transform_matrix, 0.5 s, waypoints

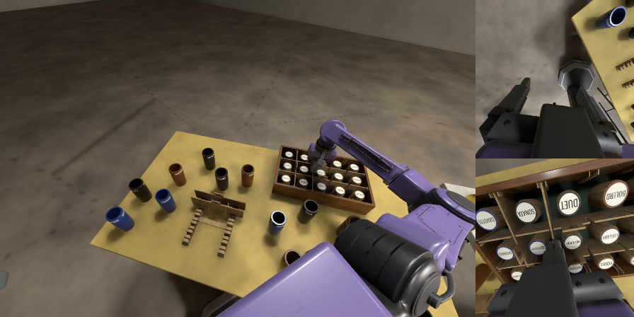R 382 -559 86, 0 0 -100, -70 -71 0, 2. L 379 377 302, 0 0 -100, 0 -100 0, 94. Base. Head -29 49. Camera 118 -38 702, 58 -32 -75, -48 -87 0
right matrix: 0.713 -0.701 0.003 0.382 -0.701 -0.713 -0.005 -0.559 0.005 0.002 -1.000 0.086; gripper: 0.002
left matrix: 1.000 0.000 -0.004 0.379 0.000 -1.000 -0.001 0.377 -0.004 0.001 -1.000 0.302; gripper: 0.094
base: 0.000 0.000 0.000
head: -0.506 0.850

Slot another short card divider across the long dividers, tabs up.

right matrix: 0.713 -0.701 0.005 0.382 -0.701 -0.713 -0.006 -0.559 0.008 0.001 -1.000 0.096; gripper: 0.024
left matrix: 1.000 0.000 0.000 0.379 0.000 -1.000 0.001 0.377 0.000 -0.001 -1.000 0.302
head: -0.505 0.850
